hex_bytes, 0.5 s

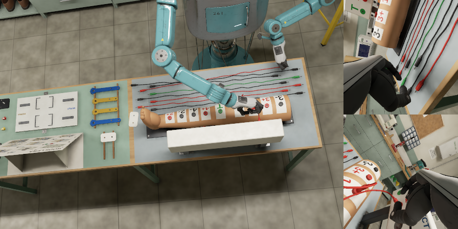R 159 1578 507, 30 89 -33, 95 -32 2, 12, tips 17 28 107, 17 66 108, 6 43 74. L 355 1746 831, 45 89 0, -1 0 100, 8, tips 18 -31 107, 18 -63 108, 7 -43 75. Base. Camera 1808, -12 94 31, 99 13 0

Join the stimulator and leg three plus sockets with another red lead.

A193235F29A673AA7FF197FD81E7F08087DD7F380080C7FE800800800800800800EA9800800800800800800800800800800800800
